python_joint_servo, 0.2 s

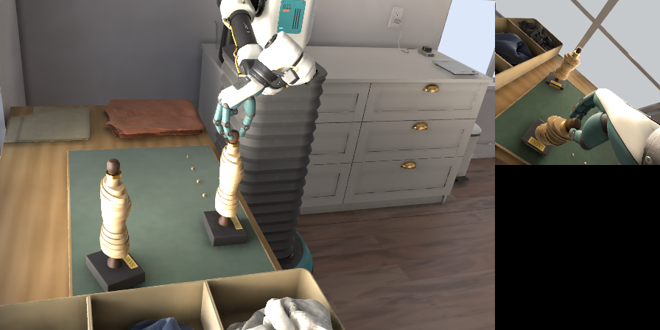R joints 56 0 63 -40 -110 69, 591 -336 305, 0 0 -100, 7 -100 0, 17, tips 12 27 124, 24 57 125, 6 62 126, -10 43 56, -22 42 51. Torso joints 382. Base. Camera 1642 -700 822, -82 32 -47, 30 95 11
arm.servo_j([0.983, 0.001, 1.104, -0.694, -1.919, 1.210])
arm.gripper.move(0.017)
arm.move_thumb(0.012, 0.027, 0.124)
arm.move_index(0.024, 0.057, 0.125)
arm.move_middle(0.006, 0.062, 0.126)
arm.move_ring(-0.010, 0.043, 0.056)
arm.move_little(-0.022, 0.042, 0.051)
torso.move(0.382)
base.move(0.000, 0.000, 0.000)

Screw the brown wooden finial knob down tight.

arm.servo_j([0.923, 0.016, 1.240, -0.628, -1.874, 1.018])
arm.gripper.move(0.022)
arm.move_thumb(0.012, 0.024, 0.124)
arm.move_index(0.024, 0.061, 0.125)
arm.move_middle(0.006, 0.065, 0.126)
arm.move_ring(-0.011, 0.043, 0.055)
